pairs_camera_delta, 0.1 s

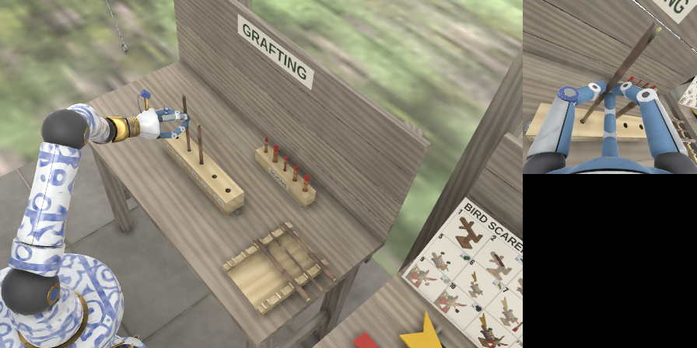R -235 -167 1517, 85 -19 50, 46 72 -52, 7, tips 0 -15 147, 8 6 146, -9 5 145. Base. Camera 2067, 4 -63 -78

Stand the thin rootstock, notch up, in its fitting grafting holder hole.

position x=+0 y=+6 z=+7 grip=-7 thumb thumb_x=+0 thumb_y=+10 thumb_z=-5 index index_x=-1 index_y=-7 index_z=-2 middle middle_x=+0 middle_y=-4 middle_z=+0
